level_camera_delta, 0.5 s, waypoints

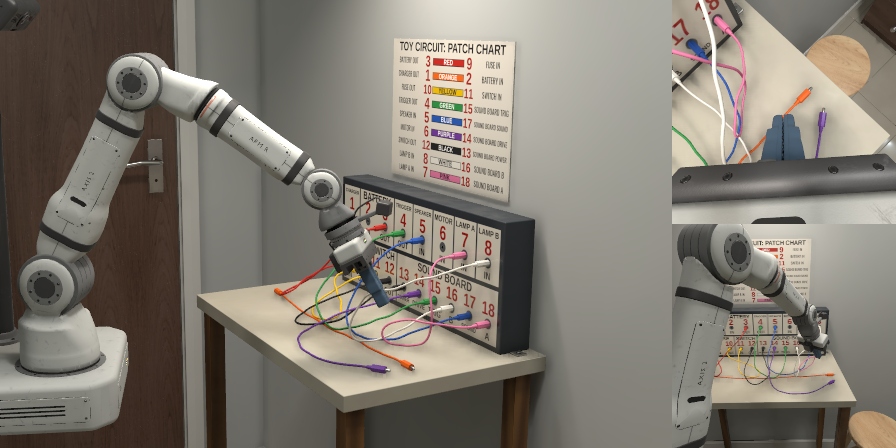R 85 477 1651, 48 87 -10, -20 0 -98, 0. Base. Camera 592, 0 20 98, 100 -1 0

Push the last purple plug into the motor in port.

R494521461500518500521 B500500500
